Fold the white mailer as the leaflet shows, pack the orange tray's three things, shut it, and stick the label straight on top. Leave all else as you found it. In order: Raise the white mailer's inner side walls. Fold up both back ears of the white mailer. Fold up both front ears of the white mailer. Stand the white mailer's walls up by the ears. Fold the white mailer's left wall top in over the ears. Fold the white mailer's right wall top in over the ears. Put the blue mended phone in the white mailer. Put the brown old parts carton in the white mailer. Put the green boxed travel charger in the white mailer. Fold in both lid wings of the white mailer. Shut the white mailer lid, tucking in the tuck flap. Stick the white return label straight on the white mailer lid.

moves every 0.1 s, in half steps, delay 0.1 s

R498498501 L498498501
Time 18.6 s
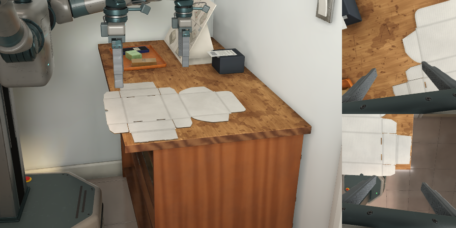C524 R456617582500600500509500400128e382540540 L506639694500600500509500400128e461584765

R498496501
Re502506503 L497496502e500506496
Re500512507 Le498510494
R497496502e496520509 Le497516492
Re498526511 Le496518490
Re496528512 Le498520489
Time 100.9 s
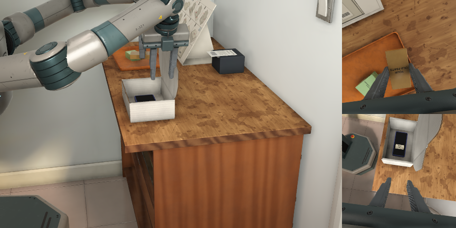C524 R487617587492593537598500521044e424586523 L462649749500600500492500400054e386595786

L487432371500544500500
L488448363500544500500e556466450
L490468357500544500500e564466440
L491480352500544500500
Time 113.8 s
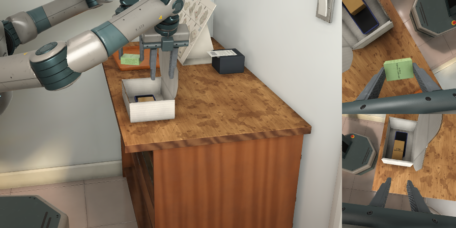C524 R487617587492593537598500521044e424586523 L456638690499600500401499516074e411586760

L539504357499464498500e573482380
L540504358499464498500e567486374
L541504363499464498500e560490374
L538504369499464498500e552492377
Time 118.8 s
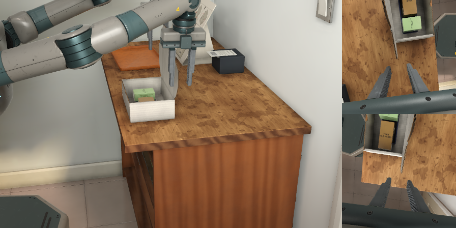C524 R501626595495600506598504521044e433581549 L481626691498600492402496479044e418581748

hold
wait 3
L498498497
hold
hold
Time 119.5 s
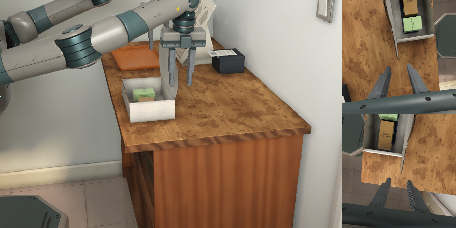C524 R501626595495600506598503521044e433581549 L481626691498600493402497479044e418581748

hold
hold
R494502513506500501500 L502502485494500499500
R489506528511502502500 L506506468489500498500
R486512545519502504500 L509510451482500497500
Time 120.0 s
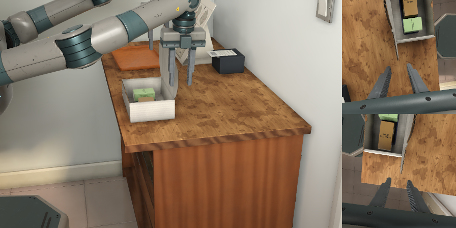C524 R501627597495600508598503521044e434582549 L482627689498600490402496479044e418582747

R484514553522502505492 L508512442479500497492
R485512550522502505500 L509510447479500497500
R488508541517500504500 L505508456483500496500
R491504527511500502500 L502504473489498498500
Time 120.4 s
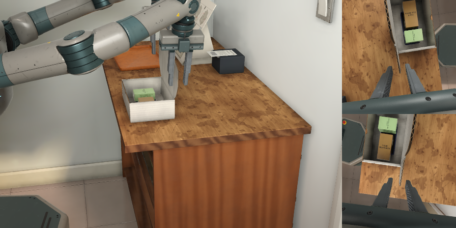C524 R499629605492598519598504520036e434586548 L483629681500598480402496480036e420586747

hold
hold
L499498498497500499497
R497498499502500499497
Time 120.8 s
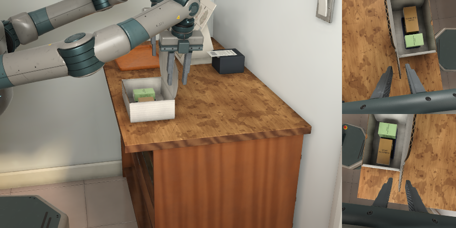C524 R498629606492597521598504520036e435587548 L484629679501597477402496479033e420586747

hold
hold
hold
R497496499500500500467 L497498499502500499467
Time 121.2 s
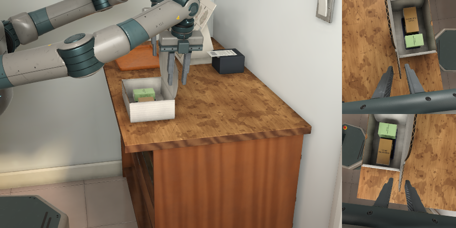C524 R498629606492597522598504520033e434587547 L484629679501597477402496479033e420587747

hold
hold
hold
R496498500500502500500 L497498499500498500500
R491498501499516498500 L492498498500486500500e497492502
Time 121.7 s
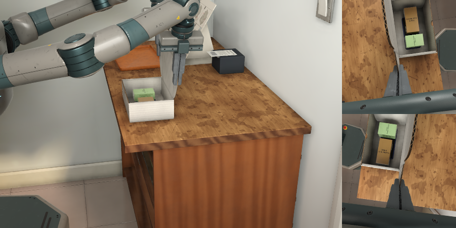C524 R499629606492597522598504520002e435587547 L484629679501597477402496479002e420587748

R486498500499530498500 L486498497501470502500
R480496498497542499500e486492466 L481498493503456501500
R477496501497548499500e486490466 L479498492501452502500
R478496502497550499500e485488469 L480498491501450502500
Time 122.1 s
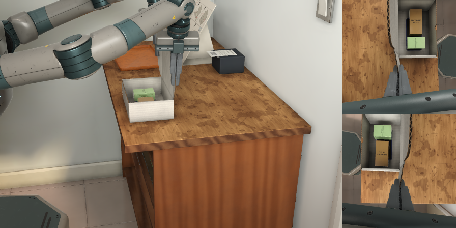C524 R496629606497598522600503501002e432586542 L482629679506597478408497461002e418584750

R476498503497550499500e488492474 L479498490501450502500
R477498505498550501500e489492479 L481498488501450502500
R477498505498550501500e488488481 L481498486501450502500
R478498507498552501500 L481498486502450503500
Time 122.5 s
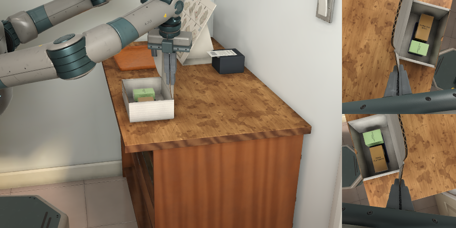C524 R493629606503598521596503474002e430584537 L479629677511598481422497438002e416582752

R479498508498552501500 L483498485501448502500
R480498510497550499500 L484498482501448502500
R480498510497550499500 L487498483501450502500
R481498512497550499500 L485498481501450502500
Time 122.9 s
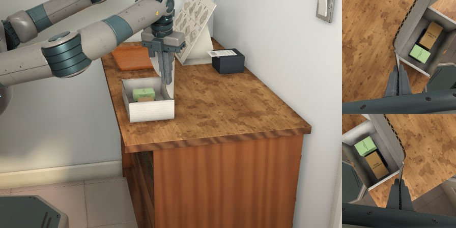C524 R490629608509598519585502448002e428582534 L477629675516598486443497418002e415579751

R483498513498550501500 L487498480501450502500
R483496513497550499500e496478509 L489498479501450502500
R484496515497550499500e497476514 L490498480501450502500
R485498517497550499500e499476517 L492498479501450502500e509474466
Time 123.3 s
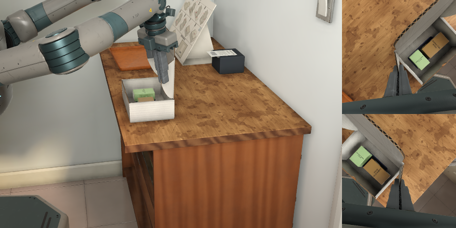C524 R488629609514598515567502426002e427578534 L475629672518598492468498405002e416575747

R486498519497550499500e502478522 L493498478501450502500e509474461
R487498517498550501500 L493498478501450502500
R488498519498550501500 L495498477501450502500
R488498519497550499500 L497498476501450502500
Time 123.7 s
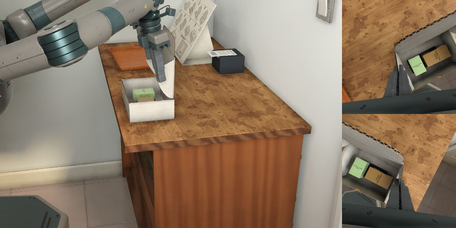C524 R486629612517598510544501410002e426575536 L475629669520598498495499400002e416571742

R491498520497550499500 L499498477501450502500
R491498520497550499500 L499498477501452502500
R493498519499546498500 L499500477502454499500
R487504513501534487500e493482504 L491504482503466486500
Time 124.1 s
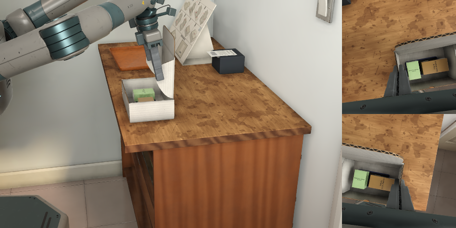C524 R485629615519598504518500402002e427572541 L475629666519598504523500403002e418568736

R480510506506518472500 L481510486504482473500
R476516499508506460500 L475516490508494460500e482476509
R472520497508502457500 L472520489508500457500e482476509
R473522496507500455500 L473522491510500456500
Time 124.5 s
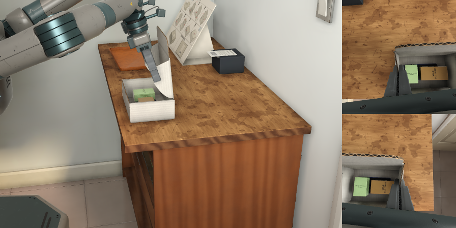C524 R482631615537593505509502400002e423570534 L472631664536593510531498405002e416564736

R473524496507500455500 L474524493510502456500
R476526496507498455500 L475528494509502454500
R477526498507498455500 L477528493510502456500
R478528500507498455500 L478530495510500456500
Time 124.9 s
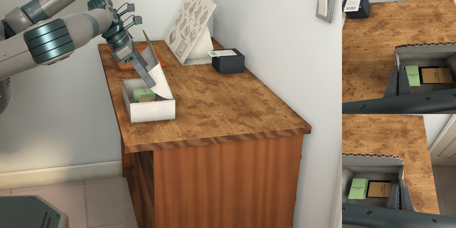C524 R479635615557582509510504401002e420572527 L469634663556582514530496405002e414562736

R480528498508500457500e504536481 L481532496510500456500
R483530499507500455500e511544488 L483534496509500454500e528510444
R484528501506500458500e518548495 L485532495508502457500
R489520502505498471500 L489524498507500470500
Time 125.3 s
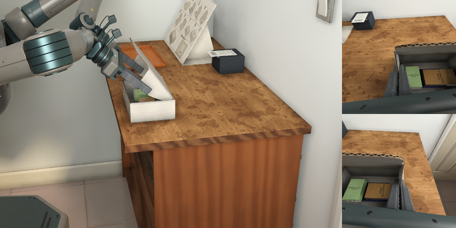C524 R476640614578562513511507401002e421580523 L466640663576562518528493404002e418562727

L493514497504500483500
hold
hold
hold
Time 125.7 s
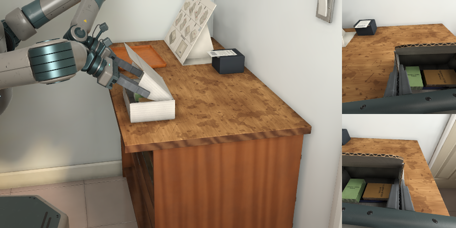C524 R475642614582555514512508401002e422583523 L465641663581556519528492404002e420563724

R498498504
R498498504498498501520
hold
hold
hold
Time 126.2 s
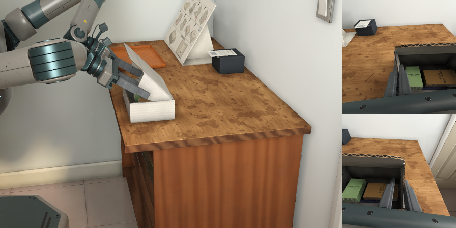C524 R475642614582556515513507401022e422582523 L465641663581555519528492404002e420563723

R493494497498498504500
R482484495493496512500
R467472490488492522500
R455462486482486531500
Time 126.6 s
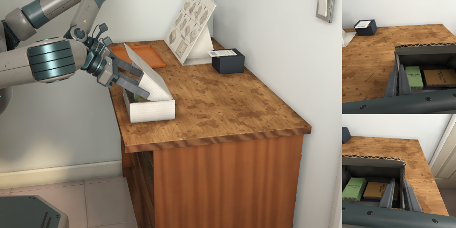C524 R474641614580559514514506401022e420579522 L465641663581555519528492404002e420563723

R448456481478484536500
R446454478475480539500
R451452472475476535500e449442476
R463452464476468525500e448462462
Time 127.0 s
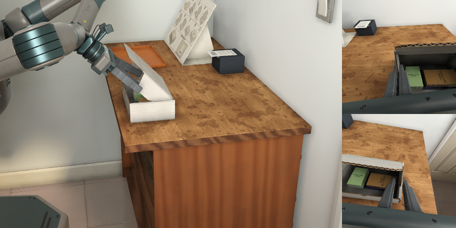C524 R466634611566574513522497403022e413569518 L465641663581555519528492404002e420563723

R474454455477462517500
R484458449477456512500
R492458450478454510500
R501456461478454510500
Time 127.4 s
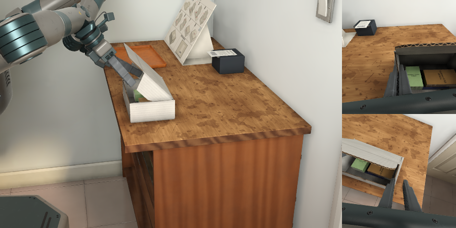C524 R462627603555582515543488410022e404567510 L465641663581555519528492404002e420563723

R511450476478454510503
R520446494478456510500
R529444508477454508505
R534444516477454508500
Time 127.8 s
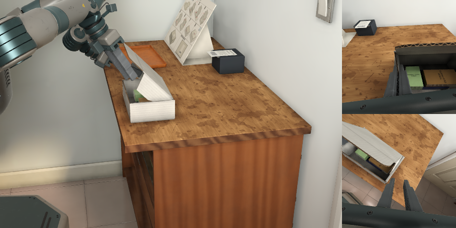C524 R464620599546587518564481426028e403566509 L465641662581555519528493404002e420563723

R536444520477454508505e528476548
R537444521477454508500e530474554
R533448526478454507505
R527458535478456507500
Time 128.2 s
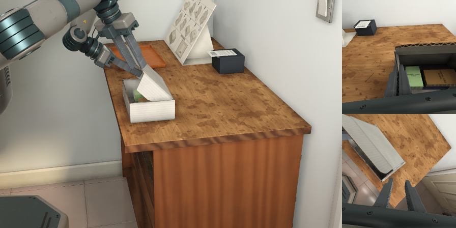C524 R470611602538591517582476447039e407562517 L465641662581555519528493404002e420563723

R517472546478456507503
R509484556477456508500
R503492564478454510500
R499496569478454510500
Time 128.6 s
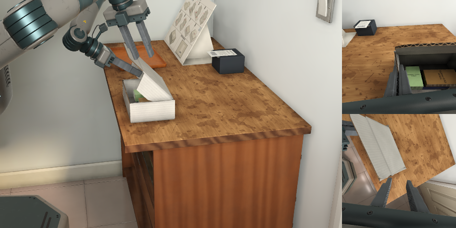C524 R473607609529595514593475472041e414560529 L465641662581555519528493404002e420563723

R498500572479454508504e541488590
R498500572478456507500
R495502567478456507500
R490506563478458507500
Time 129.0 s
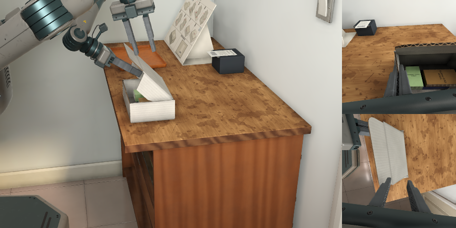C524 R473607620522597509598478499045e420558543 L465641662581555519528493404002e420563723

R483512548483464506504
R479516535
R472524515
R463532502498496501500
